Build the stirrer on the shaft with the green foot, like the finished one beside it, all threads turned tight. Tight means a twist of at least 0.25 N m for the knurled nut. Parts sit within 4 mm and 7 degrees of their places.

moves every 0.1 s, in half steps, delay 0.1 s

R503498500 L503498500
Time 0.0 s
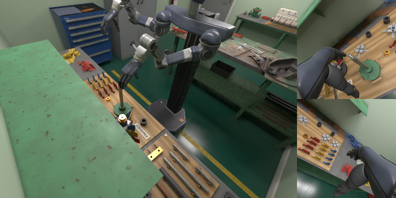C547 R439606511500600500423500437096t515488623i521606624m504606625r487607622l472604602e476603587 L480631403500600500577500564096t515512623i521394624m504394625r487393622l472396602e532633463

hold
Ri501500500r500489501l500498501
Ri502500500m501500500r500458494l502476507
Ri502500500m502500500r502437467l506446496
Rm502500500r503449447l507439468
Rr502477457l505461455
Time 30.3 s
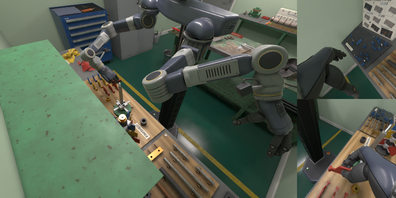C547 R453658435518592534582505443000t515538624i524553626m507554625r489543556l478542551e437602504 L587593300501600500448500585096t515512623i521394624m504394625r487393622l472396602e514581340

R542492496501422503500e489480414
R538494494501424503500e494480417
R538496494498424504500e499482420
R537496492498424504500e500464418
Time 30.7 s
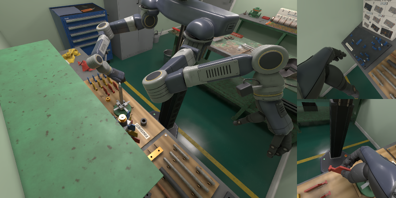C547 R461657434494592538600507499000t515538624i524553626m507554625r489543556l478542551e434597486 L587593300501600500448500585096t515512623i521394624m504394625r487393622l472396602e514581340

R536496491498424504500e506458416
R532498489497424501500e511450414
R530500488497424501500e516456421
R527502486497424501500e524466425
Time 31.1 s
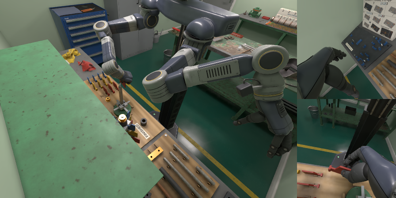C547 R467656432475592529588509547000t515538624i524553626m507554625r489543556l478542551e436589469 L587593300501600500448500585096t515512623i521394624m504394625r487393622l472396602e514581340

R525502485499424502500e527458426
R524504483500424500500e532466431
R521506479500424500500e538486436
R519510476502424501500e540492442
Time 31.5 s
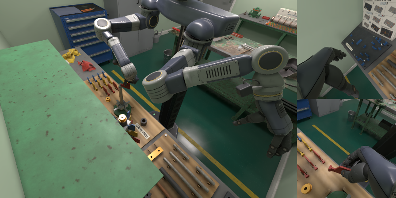C547 R473657427463593506541510591000t515538624i524553626m507554625r489543556l478542551e442581453 L587593300500600500448500585096t515512623i521394624m504394625r487393622l472396602e514581340

R518514473504424502500e539496448
R517516470505424503500e543494448
R514518467506424505500
R511520463507426508500
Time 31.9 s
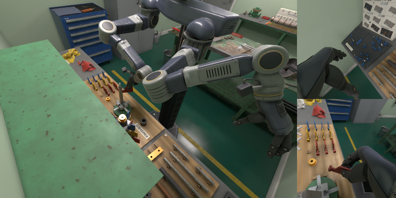C547 R477660419464592487484507598000t515538624i524553626m507554625r489543556l478542551e451579441 L587593300500600500448500585096t515512623i521394624m504394625r487393622l472396602e514581340

R510522465506434510500
R509518473503450508500e535494470
R505512485502468505500e522496482
R501504494501484503500e511498492
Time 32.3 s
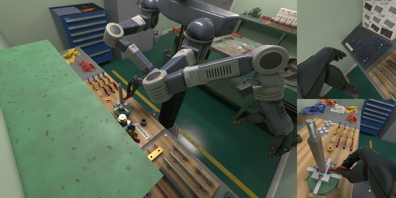C547 R479665411467591474440501580000t515538624i524553626m507554625r489543556l478542551e459579433 L587593300500600500448500585096t515512623i521394624m504394625r487393622l472396602e514581340

hold
R501498503
hold
hold
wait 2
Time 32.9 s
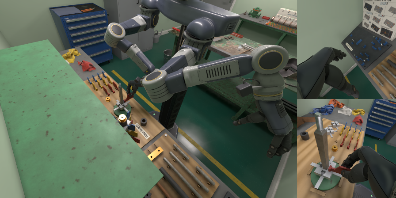C547 R479666410468591473434500575000t515538624i524553626m507554625r489543556l478542551e461579432 L587593300500600500448500585096t515512623i521394624m504394625r487393622l472396602e514581340

R500498504
hold
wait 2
R501502503500504504500
R500506504502508510500
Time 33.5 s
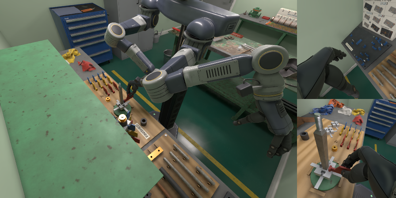C547 R479666410468591473434500575000t515538624i524553626m507554625r489543556l478542551e461578432 L587593300500600500448500585096t515512623i521394624m504394625r487393622l472396602e514581340

R500512504503506508500
R499514502
R499516502
R501516503
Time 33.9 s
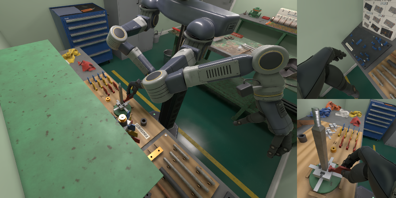C547 R479668410463590475437495578000t515538624i524553626m507554625r489543556l478542551e463581430 L587593300500600500448500585096t515512623i521394624m504394625r487393622l472396602e514581340

R500516504
R500514504
R501510503
R501506503500498500500
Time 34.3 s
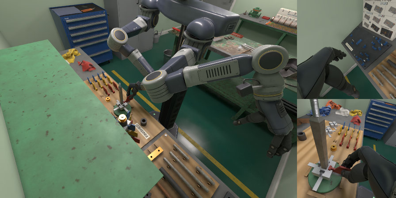C547 R479672410463590475437496578000t515538624i524553626m507554625r489543556l478542551e464584430 L587593300500600500448500585096t515512623i521394624m504394625r487393622l472396602e514581340

R501502503
hold
hold
Rt501507498i499496499m499496498
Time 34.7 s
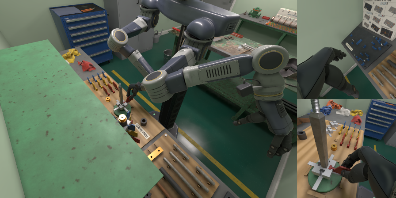C547 R479673410463590475436495577000t515539624i524553626m507554625r489543556l478542551e464584430 L587593300500600500448500585096t515512623i521394624m504394625r487393622l472396602e514581340

R503498504t499500500i500499500m500499500
R505492504t500498500i500501500m500502500
R507484508498502499500t500498500i500503500m500503500
R512470512498506499500t500497500i500504500m500504500
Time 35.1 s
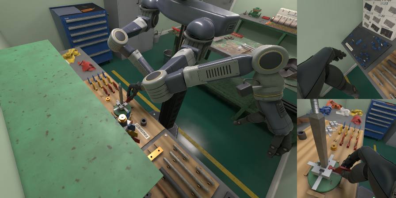C547 R479673410463590475436495577002t515537625i524554626m507554626r489543556l478542551e464584430 L587593300500600500448500585096t515512623i521394624m504394625r487393622l472396602e514581340

R516462517499516497500t500493500i500509500m500508500r500499502l500499501
R514470520497542496500t500492500i500510500m500509500r500498506l501498505e488492507
R510482525495564493500r500499505l500499503
R505490522493574492500l501498505
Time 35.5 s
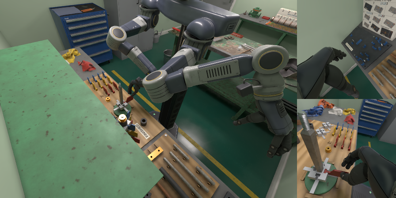C547 R482666414462590480449498586017t515530625i524562626m507563626r490541558l478541552e462582431 L587593300500600500448500585096t515512623i521394624m504394625r487393622l472396602e514581340

R500496522493576492500r500500502l501499504e463518535
R500498522490576493500e461514539
R500498522489576495500r500500502e457514546
R498500521489576495500r500500502l500500502e457516550
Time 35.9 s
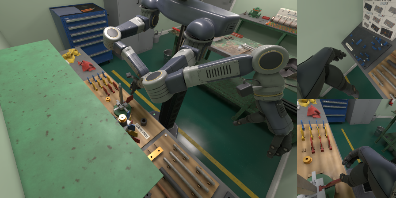C547 R482665418460592497504505600024t515527625i524566626m507566626r490541562l479539558e454586438 L587593300500600500448500585096t515512623i521394624m504394625r487393622l472396602e514581340

R497500521487576494500r500500502e452512561
R495500520487574496500r500500502e453512568
R495500520487574496500e456516576
R495500520484574497500e457512584
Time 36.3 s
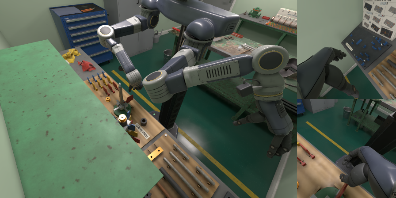C547 R481665423466593510557512581024t515527625i524566626m507566626r490541565l478539560e444589451 L587593300500600500448500585096t515512623i521394624m504394625r487393622l472396602e514581340

R493502519483574498500r500499501e460510590
R491502518484574501500e467510595
R489502519484574501500e474508599
R484502519483574503500
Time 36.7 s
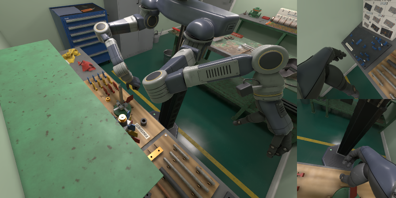C547 R480665427475595516592518536024t515527625i524566626m507566626r490540566l478539560e436591470 L587593300500600500448500585096t515512623i521394624m504394625r487393622l472396602e514581340

R480504517485574504500
R479506516487572505500
R476506517486572506500e505506598
R472506517486574506500e511500597
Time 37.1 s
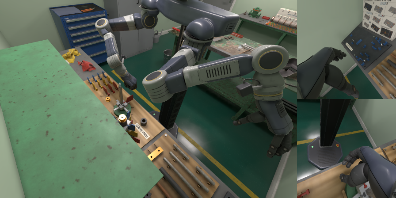C547 R477666429481597517597521486024t515527625i524566626m507566626r490540566l478539560e433593492 L587593300500600500448500585096t515512623i521394624m504394625r487393622l472396602e514581340

R466508519488574505500e516500595
R460510518489572504500e524508587
R456510516489572504500e529510581
R452510517490572502500e533512574
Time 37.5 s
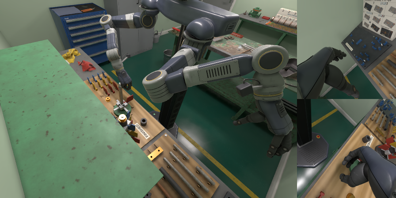C547 R469668433487598516569521431024t515527625i524566626m507566626r490540566l478539560e436594513 L587593300500600500448500585096t515512623i521394624m504394625r487393622l472396602e514581340

R449512517490572502500e539518570
R445512517490572502500e544528564
R440512517490572502500e551536556
R440512517490570502500
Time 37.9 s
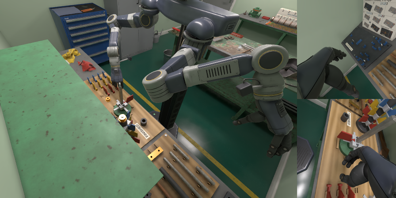C547 R459670436493599515529516406024t515527625i524566626m507566626r490540566l478539560e444598529 L587593300500600500448500585096t515512623i521394624m504394625r487393622l472396602e514581340

R438512518490570502500
R436512518489572504500
R434512517489572504500
R434510517489570504500
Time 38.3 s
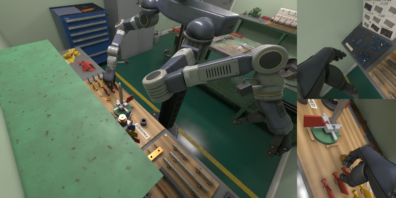C547 R444674439500600508470507405024t515527625i524566626m507566626r490540566l478539560e458610538 L587593300500600500448500585096t515512623i521394624m504394625r487393622l472396602e514581340

R437510516490564502500
R453508510493548501500
R471504506496532503500
R487500505499516502500
